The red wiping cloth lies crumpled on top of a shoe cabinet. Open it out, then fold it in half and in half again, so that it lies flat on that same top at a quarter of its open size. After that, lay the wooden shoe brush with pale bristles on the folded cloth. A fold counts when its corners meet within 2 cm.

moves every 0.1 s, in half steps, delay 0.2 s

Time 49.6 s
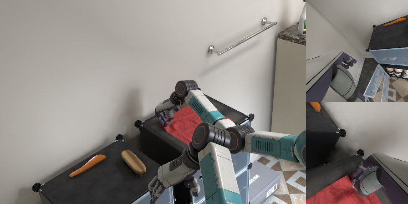C533 R483761612497600501409497541000t517544617i520557621m504561621r487560620l473561608e551732539 L490702448500600500600500494093t515510622i521397619m504395623r487394619l472398598e525672366

R502504499t499499501i501500500r500499500l500499500
Rt499500500i500499500m500500501r500499500
Rt500503500i500498500
R502506499t500503499i500497500m500499501r500499500
Rt500504499r500499500l500499500
Rt500505498i500495498m500497500r500497500l500497500
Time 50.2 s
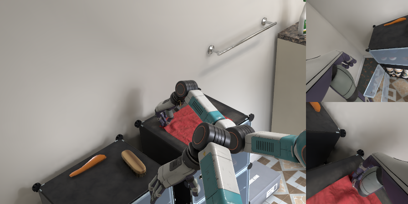C533 R483761612497600501409497541000t516544618i521556621m504560621r487558620l472560608e551732539 L490702448500600500600500494093t515510622i521397619m504395623r487394619l472398598e525672366

Rt501506498i500495498r500497500l500497500
Rm500498500r500497500l500497500
hold
hold
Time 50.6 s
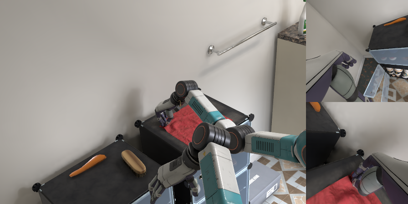C533 R483761612497600501409497541000t516546618i521556621m504557621r487555620l472556607e551732539 L490702448500600500600500494093t515510622i521397619m504395623r487394619l472398598e525672366

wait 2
R505488497
R511474494
R513466495
R513466495
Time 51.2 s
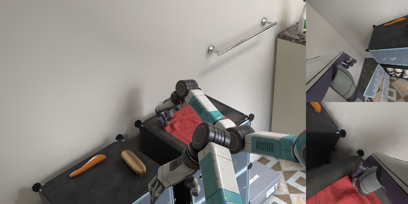C533 R484758611498600500409498541000t516546618i521556621m504557621r487554620l472556607e551733539 L490702448500600500600500494093t515510622i521397619m504395623r487394619l472398598e525672366

R507478496500502500500t499492504i500508502m500503502r500498500l500498500
Rt499495504i500504501m500499502r500495500l500495499
Rt499497504r500498500l500498500
Rt500502501i500499500m500496500
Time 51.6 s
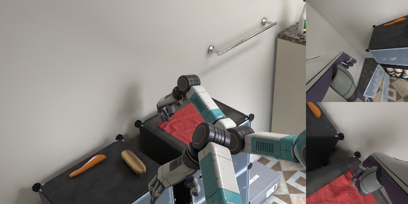C533 R485754610498600501409498542002t515541621i521561622m504557623r487551620l472553607e551733538 L490702448500600500600500494093t515510622i521397619m504395623r487394619l472398598e525672366

Rt500503500m500495500
R500498500t500495500i500498500m500503500r500507500l500506501
R492500502500504500500t500490500i500502500m500508500r500511500l500509501
R483502507502510499500t500487500i500506501m500511500r500509500l500512501
